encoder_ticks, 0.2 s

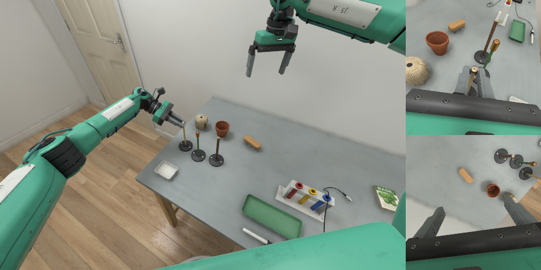R joints 117 47 -104 85 -72 97 -143, 638 -322 1211, 0 0 -100, 0 100 0, 110. L joints 71 13 -76 44 -50 81 -93, 700 -17 960, -36 -79 -50, -91 41 0, 15. Torso joints 682. Camera 136 -15 1474, 68 -12 -73, -17 -98 0
3378,2579,866,3017,1223,3156,426,110,2854,2191,1186,2550,1485,2975,991,15,682

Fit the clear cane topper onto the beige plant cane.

3378,2579,866,3017,1223,3156,426,110,2854,2191,1186,2551,1485,2975,992,52,682
